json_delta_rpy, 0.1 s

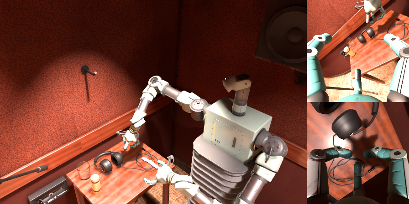R 292 -576 123, 17 -27 -95, -90 -43 -4, 27, tips 0 -22 132, 19 11 132, -18 11 132. L 403 -243 269, 0 -96 -26, -99 4 -15, 121, tips 0 69 147, 60 -34 147, -60 -34 147. Camera 1081 485 1333, -58 -60 -55, -72 70 0

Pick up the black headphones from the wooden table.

{"right": {"position": {"x": 7.3, "y": -0.1, "z": 1.6}, "rotation": {"roll": 0.0, "pitch": -1.0, "yaw": -4.9}}, "left": {"position": {"x": -2.3, "y": -12.4, "z": -18.9}, "rotation": {"roll": -1.0, "pitch": -0.5, "yaw": -0.1}, "grip": 0.86}}
